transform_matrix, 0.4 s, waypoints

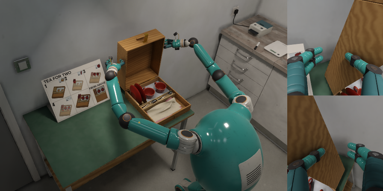R 818 -193 304, 74 61 -28, 57 -79 -21, 54, tips 0 -33 145, 12 38 146, -12 38 147. L 813 197 318, 75 -61 -26, -57 -79 21, 53, tips 0 33 144, 12 -38 147, -12 -37 146. Base. Camera -434 960 1446, 55 -45 -70, -59 -80 5
right matrix: 0.349 0.572 0.742 0.818 0.002 -0.792 0.610 -0.193 0.937 -0.212 -0.277 0.304; gripper: 0.054; thumb: 0.000 -0.033 0.145; index: 0.012 0.038 0.146; middle: -0.012 0.038 0.147
left matrix: 0.336 -0.573 0.747 0.813 0.005 -0.792 -0.610 0.197 0.942 0.209 -0.263 0.318; gripper: 0.053; thumb: 0.000 0.033 0.144; index: 0.012 -0.038 0.147; middle: -0.012 -0.037 0.146
base: 0.000 0.000 0.000

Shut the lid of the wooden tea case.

right matrix: 0.467 0.544 0.698 0.755 -0.006 -0.787 0.617 -0.183 0.884 -0.292 -0.364 0.305; gripper: 0.080; thumb: 0.000 -0.059 0.145
left matrix: 0.455 -0.552 0.699 0.749 -0.004 -0.786 -0.618 0.180 0.891 0.278 -0.360 0.314; gripper: 0.084; thumb: 0.000 0.064 0.143; middle: -0.012 -0.038 0.146
